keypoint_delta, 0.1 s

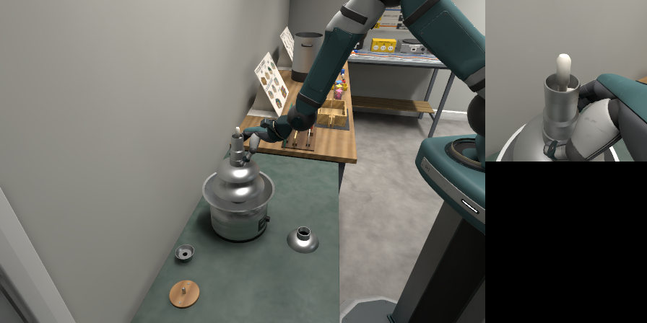R -16 512 803, -55 80 -25, -41 1 91, 44, tips 16 18 124, 24 76 125, 7 77 125. Base. Camera 785, 0 55 84, 100 1 0

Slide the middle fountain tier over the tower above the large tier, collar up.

R500500500494500513506500487t501508499i499496499m500496499 B500500500
